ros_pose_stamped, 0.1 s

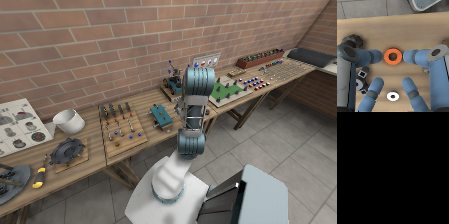R 233 -444 920, 0 0 -100, 97 26 0, 54, tips 0 -36 157, 36 0 158, 0 36 158, -36 0 158. Base. Head -54 46. Camera -13 98 1558, 40 -56 -72, -81 -59 0
pose: {position: {x: 0.2333, y: -0.4435, z: 0.9198}, orientation: {x: -0.609, y: -0.793, z: 0.000, w: 0.000}}
gripper: {position: 0.0536}
thumb: {thumb_x: 0.0000, thumb_y: -0.0365, thumb_z: 0.1575}
index: {index_x: 0.0362, index_y: 0.0000, index_z: 0.1575}
middle: {middle_x: 0.0000, middle_y: 0.0361, middle_z: 0.1575}
ring: {ring_x: -0.0363, ring_y: 0.0000, ring_z: 0.1575}
base: {forward: 0.0000, left: 0.0000, turn_left: 0.000}
head: {pan: -0.946, tilt: 0.810}

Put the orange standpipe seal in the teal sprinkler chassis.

pose: {position: {x: 0.2347, y: -0.4439, z: 0.9117}, orientation: {x: -0.609, y: -0.793, z: 0.001, w: 0.000}}
gripper: {position: 0.0537}
thumb: {thumb_x: 0.0000, thumb_y: -0.0369, thumb_z: 0.1576}
index: {index_x: 0.0365, index_y: 0.0000, index_z: 0.1579}
middle: {middle_x: 0.0000, middle_y: 0.0365, middle_z: 0.1579}
ring: {ring_x: -0.0366, ring_y: 0.0000, ring_z: 0.1579}
base: {forward: 0.0002, left: 0.0000, turn_left: 0.000}
